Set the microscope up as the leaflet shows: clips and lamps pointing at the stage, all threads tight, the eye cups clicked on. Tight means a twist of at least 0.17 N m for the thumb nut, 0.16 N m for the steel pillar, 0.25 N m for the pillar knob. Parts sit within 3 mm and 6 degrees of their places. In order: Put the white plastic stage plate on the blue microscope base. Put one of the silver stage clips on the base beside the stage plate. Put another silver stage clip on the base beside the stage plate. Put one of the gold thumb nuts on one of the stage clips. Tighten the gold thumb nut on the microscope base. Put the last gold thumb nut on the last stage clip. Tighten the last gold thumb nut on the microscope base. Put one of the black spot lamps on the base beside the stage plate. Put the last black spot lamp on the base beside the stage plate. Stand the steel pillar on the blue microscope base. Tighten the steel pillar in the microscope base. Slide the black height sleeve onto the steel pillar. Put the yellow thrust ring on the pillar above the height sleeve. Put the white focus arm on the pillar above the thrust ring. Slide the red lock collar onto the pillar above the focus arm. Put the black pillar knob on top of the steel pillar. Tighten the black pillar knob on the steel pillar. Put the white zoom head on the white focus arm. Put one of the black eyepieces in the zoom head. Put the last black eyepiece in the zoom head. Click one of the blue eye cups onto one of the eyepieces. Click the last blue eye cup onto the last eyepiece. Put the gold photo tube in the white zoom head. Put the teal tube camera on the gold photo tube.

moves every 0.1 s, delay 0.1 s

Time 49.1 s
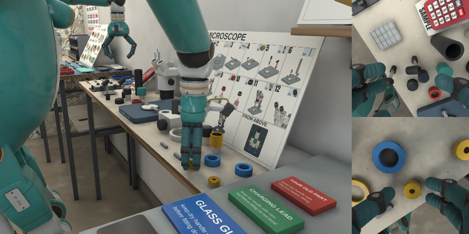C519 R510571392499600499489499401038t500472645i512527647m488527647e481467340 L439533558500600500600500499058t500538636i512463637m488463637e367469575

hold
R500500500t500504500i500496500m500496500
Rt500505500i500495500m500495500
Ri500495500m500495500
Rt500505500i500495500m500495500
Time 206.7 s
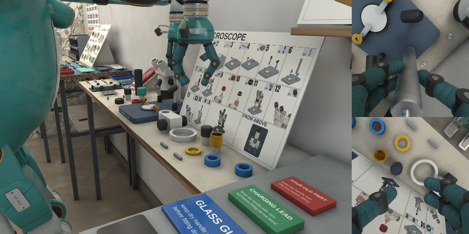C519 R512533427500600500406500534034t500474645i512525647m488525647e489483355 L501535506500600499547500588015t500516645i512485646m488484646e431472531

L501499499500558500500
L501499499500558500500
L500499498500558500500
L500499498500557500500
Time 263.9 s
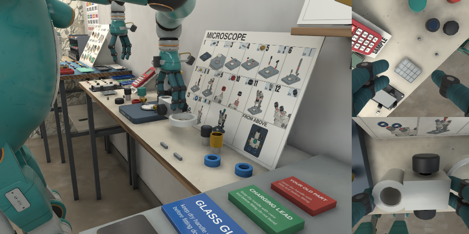C519 R494554455499600500550500413085t500449646i512551647m488550647e496484381 L440532557500600499460499408054t500536646i512465646m488465647e368463575

hold
R500492504500505499500
R500483510500510499500
R500472517500515500500
R500464522499519500500
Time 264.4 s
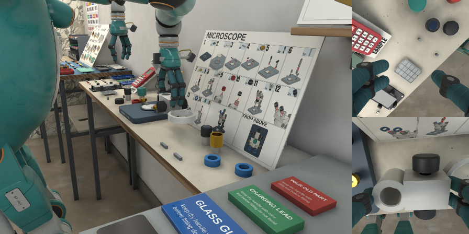C519 R494551457500600500543500410085t500449646i512551647m488550647e497482382 L440532557500600499460499408054t500536646i512465646m488465647e368463575

R499461524499522500500
R500460524500523500500
R500460524500523500500
R500460524499522500500
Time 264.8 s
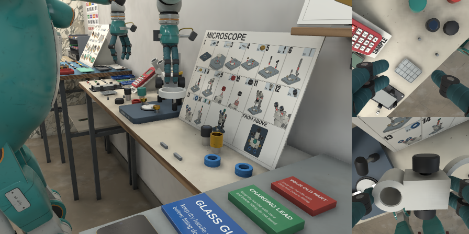C519 R494535467499600500512500401084t500449646i512551647m488550647e498476392 L440532557500600499460499408054t500536646i512465646m488465647e368463575

R500459525499522500500
R500459525500523499500
R499460524500523499500
R499461524500523500500
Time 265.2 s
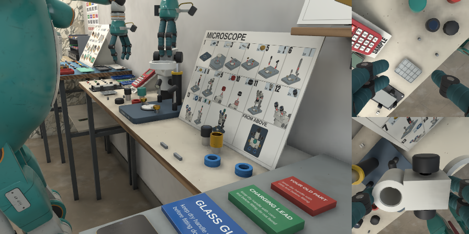C519 R494517478500600500477500403084t500449646i512551647m488550647e498468403 L440532557500600499460499408054t500536646i512465646m488465647e368463575

R500465528500526500500
R500473532500529500500
R500490536500530500500
R500505538500531499500
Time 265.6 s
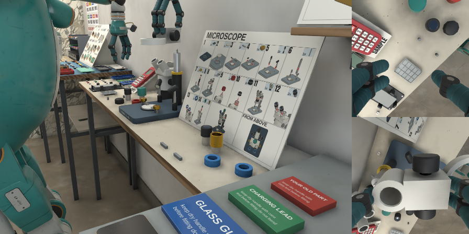C519 R494503490499600500441500419084t500449646i512551647m488550647e494460416 L440532557500600500460500408054t500536646i512465646m488465647e368463575

R500510530499525499500
R500507519500516500500
R500503508501508500500
hold
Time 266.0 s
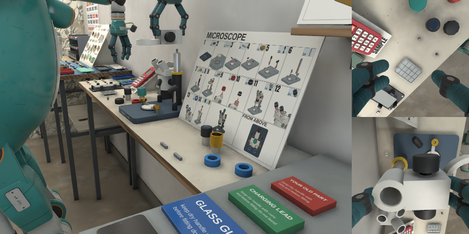C519 R494506503499600500415499447084t500449646i512551647m488550647e489460429 L440532557500600499460499408054t500536646i512465646m488465647e368463575

hold
R500499500
R500500500
R501505499
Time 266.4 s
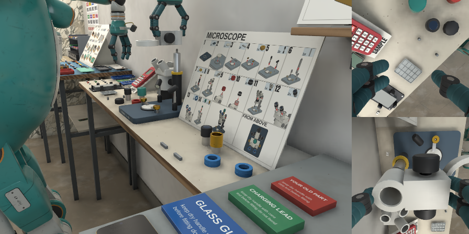C519 R494506504500600501414500448084t500449646i512551647m488550647e489460429 L440532557500600499460499408054t500536646i512465646m488465647e368463575

R501510497
R501511496501500500500
R501510497
R501507498
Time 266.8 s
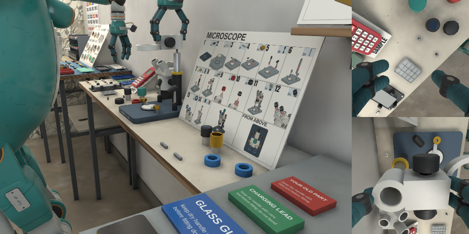C519 R494510503500600501414501448084t500449646i512551647m488550647e490462428 L440532557500600499460499408054t500536646i512465646m488465647e368463575

R500504500
R500503501
R499504501
R499504500
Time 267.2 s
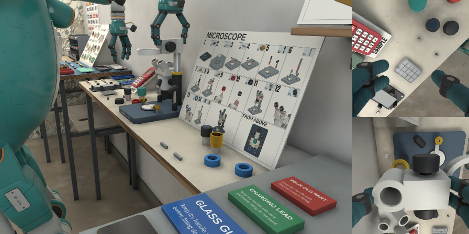C519 R495513503500600502414501448084t500449646i512551647m488550647e490464427 L440532557500600499460499408054t500536646i512465646m488465647e368463575

R500503499
hold
hold
hold
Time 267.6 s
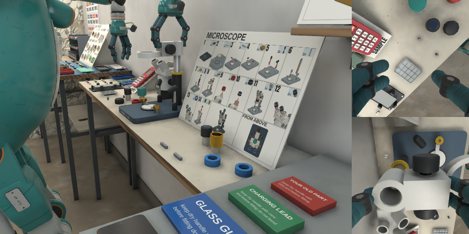C519 R494515503500600502414501448084t500449646i512551647m488550647e490465427 L440532557500600499460499408054t500536646i512465646m488465647e368463575

R500503500
R500509500
R500513500
R499513500
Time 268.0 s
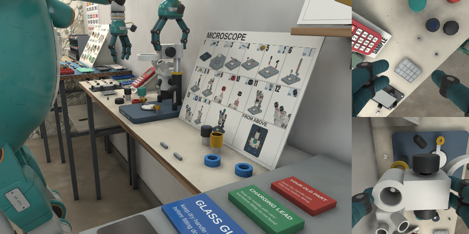C519 R495518503500600502414501448084t500449646i512551647m488550647e490466427 L440532557500600499460499408054t500536646i512465646m488465647e368463575

R499513500
R500513500
R500512500
R500512500
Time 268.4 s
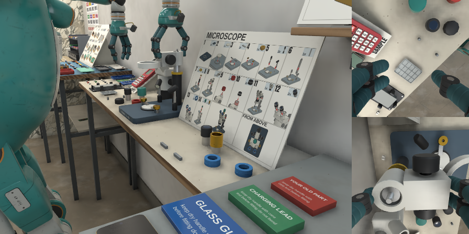C519 R495525503500600502414501448084t500449646i512551647m488550647e490470427 L440532557500600499460499408054t500536646i512465646m488465647e368463575

R500510500
R499507500
R499504500
R500504500
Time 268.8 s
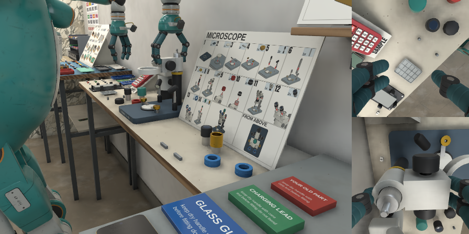C519 R494529503500600502414501448084t500449646i512551647m488550647e490472427 L440532557500600499460499408054t500536646i512465646m488465647e368463575

hold
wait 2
R500501500t500518499i500486500m500486500
Rt500499500i500500501m500500501
Rt500498500i500501500m500501500
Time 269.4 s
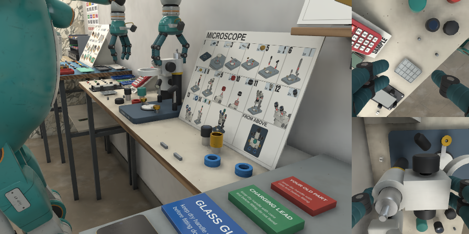C519 R494530503500600502414501448085t500449645i512551646m488551647e490473427 L440532557500600499460499408054t500536646i512465646m488465647e368463575

Rt500498500i500502500m500503500
Rt500497500i500503500m500503500
Rt500492500i500508500m500508500
Rt500491500i500509500m500508500
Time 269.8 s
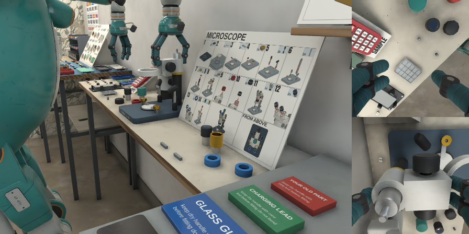C519 R494530503500600502414500448092t500446645i512555647m488554647e490473427 L440532557500600499460499408054t500536646i512465646m488465647e368463575

Ri500505500m500505500
Rt500498500
hold
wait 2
R500494500 L503504495500501500500
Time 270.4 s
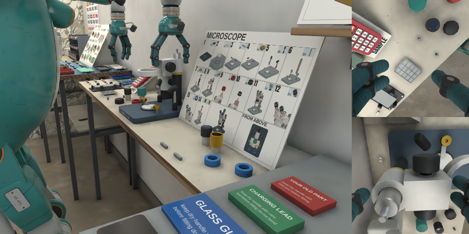C519 R494530503500600502414500448105t500438646i512561647m488560647e490473427 L440532557500600499460499408054t500536646i512465646m488465647e368463575

R500487500 L507509488500502500500
R500479500 L512516478500503500500
R500473499t500505500i500496500m500497500 L516521471500504500500
R501470497t500513500i500489500m500489500 L519526464500505500500e532516493
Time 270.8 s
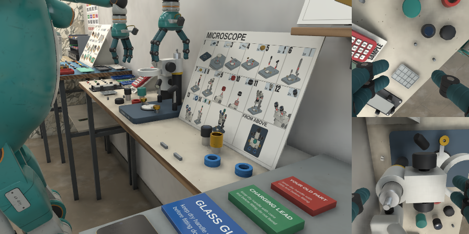C519 R494525503500600502414501448105t500438646i512561647m488560647e490470427 L443536552500600499458499409054t500536646i512465646m488465647e372466574

R503473492500502500500i500489500m500489500 L521529461500505500500
R507486479500505500500i500489500m500489500 L523529459500505499500
R512500466499508500500t500504500i500489500m500489500 L523529459500505499500
R514509458499510500500t500503500i500488500m500489500 L520526464500505500500
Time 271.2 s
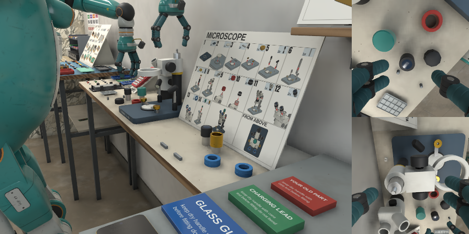C519 R496515498500600502413501452083t500450646i512550647m488550647e493465422 L452549535500600499451499413054t500536646i512465646m488465647e388475570

R514511456500511500500t500505500i500488500m500489500 L516522470500504500500
R514512456500511500500t500507500i500488500m500488500 L512516478500503499500
R514513457499511501500t500508500i500494500m500490500 L507510486500502499500
R515513457499511501500t500508500i500495500m500495500 L503505493
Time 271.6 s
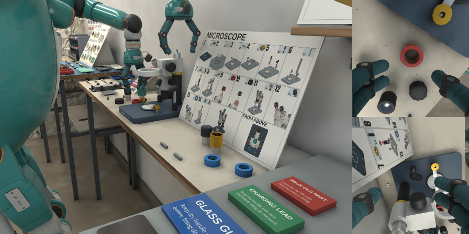C519 R503519479501600502406501466065t500455646i512537647m488537647e498467403 L460559522499600500446499416054t500536646i512465646m488465647e400483563

R515513456499511500500t500511500i500496500m500496500
R514514456499511500500t500507499i500493499m500494499
R514516457500511500500t500502500i500497500m500498500
R514519459500510500500t500504499i500496499m500496499
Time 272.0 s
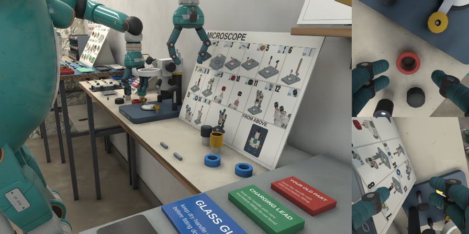C519 R509525460500600501401500483048t500466646i512531647m488530647e498470385 L460560520500600500445500416054t500536646i512465646m488465647e401484562

R514522461499510500500t500502500i500501500m500501500
R513526462499510500500
R512529464500509500500
R511531466500509500500
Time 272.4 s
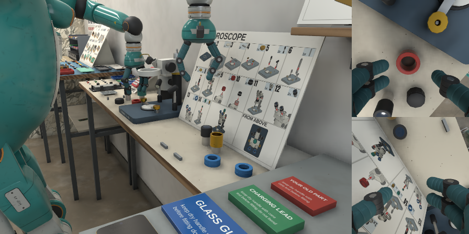C519 R516535442500600500400500499043t500468645i512529646m488529646e496472370 L460560520500600500445500416054t500536646i512465646m488465647e401484562

R510531469500508500500m500501500
R508527474499507500500
R507522479499506500500
R505515486500504500500
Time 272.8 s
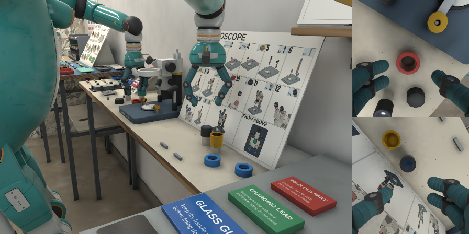C519 R520548428500600500401500511044t500468645i512530646m488530646e492476360 L460560520500600500445500416054t500536646i512465646m488465647e401484562

R503510490
R502505495500501499500
hold
R500500500500500500500
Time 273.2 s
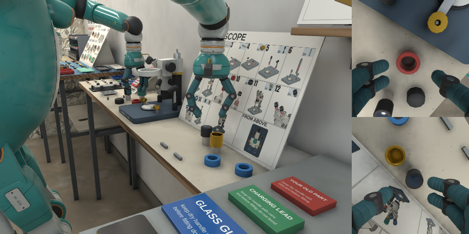C519 R522553424500600500401500515044t500468645i512530646m488530646e491477358 L460560520500600500445500416054t500536646i512465646m488465647e401484562

hold
L500501500
L501508501
L501516501
L501520501
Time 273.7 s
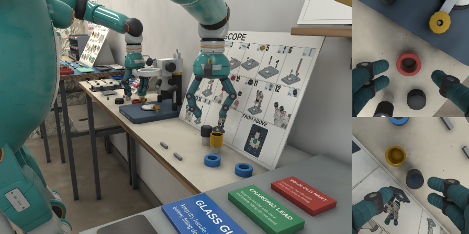C519 R522553424500600500401500515044t500468645i512530646m488530646e491477358 L461562520500600500445500416054t500536646i512465646m488465647e401485561

L501521501
L500517500
L499511499
hold
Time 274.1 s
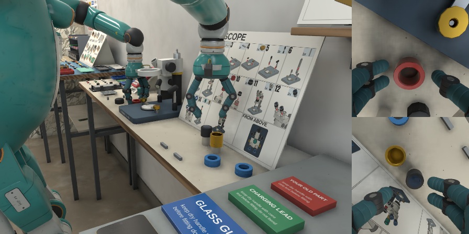C519 R522553424500600500401500515044t500468645i512530646m488530646e491478358 L461570520500600500445500416054t500536646i512465646m488465647e402489560

L500501500
hold
Lt500495500i500505500m500505500
hold
Lt500495500i500505500m500505500
Lt500495500i500505500m500505500
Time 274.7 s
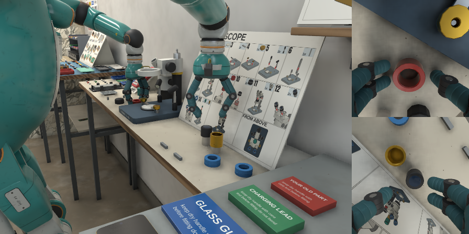C519 R522553424500600500401500515044t500468645i512530646m488530646e491477358 L461571520500600500445500416048t500533646i512468647m488468647e402490560

Lt500495500i500505500m500505500
Lt500495500i500505500m500505500
Lt500495500i500505500m500505500
Lt500495500i500505500m500505500
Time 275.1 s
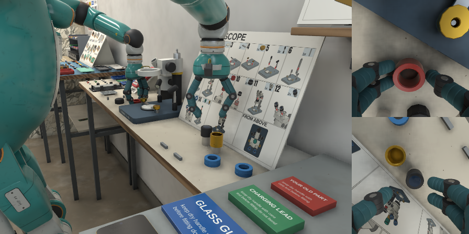C519 R522553424500600500401500515044t500468645i512530646m488530646e491477358 L461571520500600500445500416037t500527646i512473646m488473647e402490560

Lt500499500i500505500m500501500
Lt500494498i500504499m500505498
Lt500482493i500512496m500514495
Lt500471487i500520492m500522492
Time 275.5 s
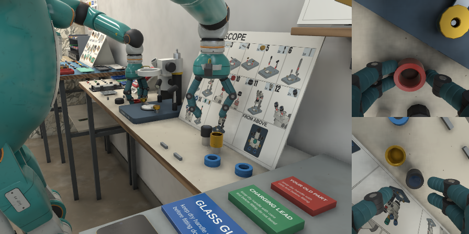C519 R522553424500600500401500515044t500468645i512530646m488530646e491477358 L461571520500600500445500416033t500526646i512476647m488475647e402490560

Lt500469485i500523491m500524491
Lt500470486
L500497500t500471487
L500491500m500524491
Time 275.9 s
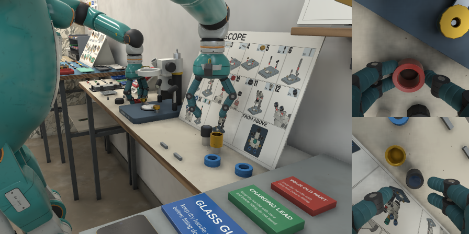C519 R522553424500600500401500515044t500468645i512530646m488530646e491478358 L461571520500600500445500416030t500523644i512477646m488476646e402490560

L500485501
L500479501
L500479500
L501484500
